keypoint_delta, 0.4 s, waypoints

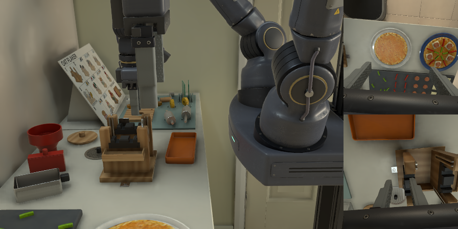R -110 314 918, 0 100 0, -4 0 -100, 32. L -30 124 459, 0 100 0, -5 0 -100, 110. Base. Camera 1304, -1 34 94, 100 4 0

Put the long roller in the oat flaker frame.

R572505648503500539497500461 L500500501500499500500500500
